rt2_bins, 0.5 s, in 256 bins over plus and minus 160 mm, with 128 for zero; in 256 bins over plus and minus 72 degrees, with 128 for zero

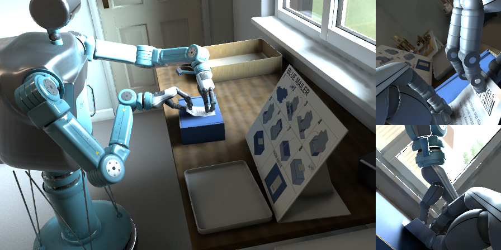R 543 -22 852, 71 0 -70, 70 1 71, 0, tips 15 42 124, 22 52 124, 5 53 124. L 619 -29 839, 5 -26 -96, -16 95 -26, 0, tips 14 -40 123, 21 -48 125, 4 -50 125. Base. Camera 519 -1192 1457, 1 86 -50, 99 -7 -10

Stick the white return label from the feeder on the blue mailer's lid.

0 128 128 128 128 128 128 255 127 122 131 128 133 130 129 131 129 128 128 127 128 128 128 255 129 119 124 127 133 125 128 131 126 128 128 128
